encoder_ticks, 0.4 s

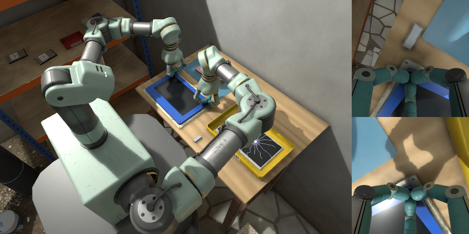R joints 94 -1 -98 80 -115 100 19, 485 87 840, 0 0 -100, -86 -50 0, 4, tips 0 -10 131, 9 5 131, -9 5 131. L joints 90 57 -91 103 -125 108 -18, 484 328 840, 1 0 -100, 87 -49 1, 4, tips 0 9 131, 9 -5 131, -9 -5 131. Torso joints 259. Base. Camera 32 -373 1644, 30 49 -82, 79 -61 -8
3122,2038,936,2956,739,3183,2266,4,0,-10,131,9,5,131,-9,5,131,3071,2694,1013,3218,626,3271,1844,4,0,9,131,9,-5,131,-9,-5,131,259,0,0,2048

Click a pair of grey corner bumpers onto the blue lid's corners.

3110,2034,929,2945,736,3176,2263,0,0,0,124,-5,-3,121,5,-2,120,3056,2691,1010,3209,625,3259,1845,0,0,0,124,-5,3,120,5,3,120,258,0,0,2048
